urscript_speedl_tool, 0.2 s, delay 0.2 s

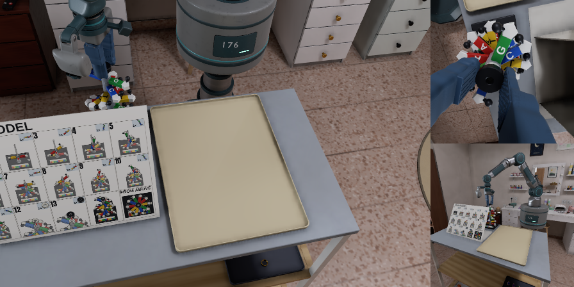R -221 707 722, 1 100 0, -25 1 -97, 29. Base. Camera 962, 6 80 59, 100 -8 0

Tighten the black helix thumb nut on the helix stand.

speedl(in_tool([-0.031, -0.006, 0.001, 0.02, 0.01, 2.09]), a=5)
rq_move(187)
set_base([0.000, 0.000, 0.00])
